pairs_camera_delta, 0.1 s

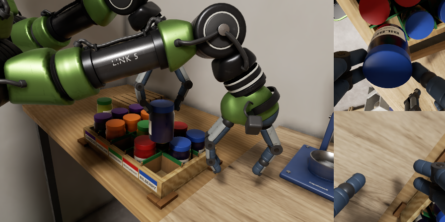R 129 98 411, -5 92 38, -99 -11 12, 56, tips 0 -37 146, 12 36 146, -12 36 146. L -9 -14 496, -1 97 22, 97 -5 25, 47, tips 0 31 145, 12 -33 147, -12 -32 146. Base. Camera 380, 5 -92 -38

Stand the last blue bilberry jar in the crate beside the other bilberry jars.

R: position x=+0 y=+0 z=+0 rotation rx=-0.1 ry=+0.0 rz=+0.0 grip=+1 thumb thumb_x=+0 thumb_y=+0 thumb_z=+0 index index_x=+0 index_y=+1 index_z=+0 middle middle_x=+0 middle_y=+0 middle_z=+0 | L: position x=+6 y=+41 z=+2 rotation rx=-0.2 ry=+2.6 rz=+0.9 grip=-15 thumb thumb_x=+0 thumb_y=-28 thumb_z=-10 index index_x=+0 index_y=+25 index_z=-7 middle middle_x=+0 middle_y=+24 middle_z=-6 | base forward=+0 left=+0 turn_left=+0.0
